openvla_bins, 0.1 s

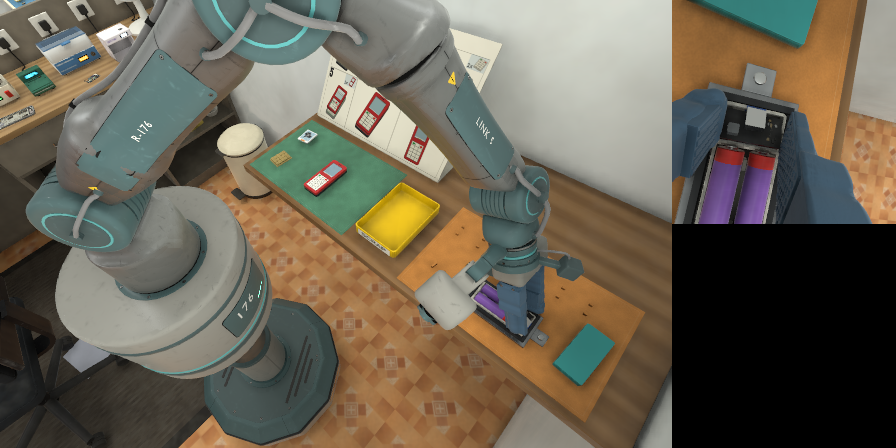R 305 166 569, 29 85 45, -75 49 -44, 38. Base. Camera 627, -11 -57 -81

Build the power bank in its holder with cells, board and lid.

128 128 128 128 128 128 152 128 128 128
